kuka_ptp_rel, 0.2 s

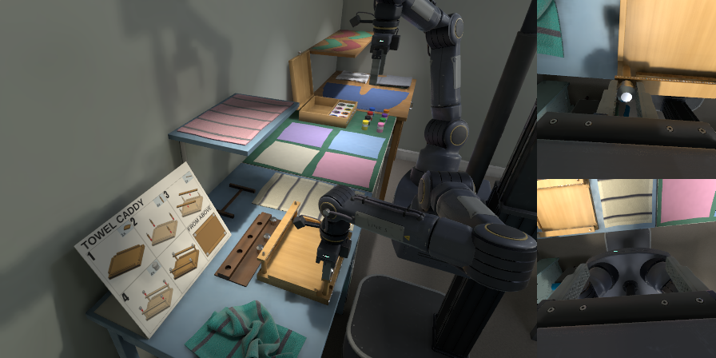R joints -37 20 24 65 -19 114 57, 309 -5 517, 0 0 -100, 0 -100 0, 110. L joints 102 55 94 119 -77 82 18, 296 428 116, 0 0 -100, 0 -100 0, 24. Torso joints 503. Base. Camera 188 1044 794, 35 -76 -54, -91 -42 0

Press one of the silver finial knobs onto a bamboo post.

L: PTP_REL {A1 -0.12, A2 0.20, A3 -0.46, A4 0.05, A5 -0.38, A6 -0.27, A7 0.08}
L: GRIP(0.0)
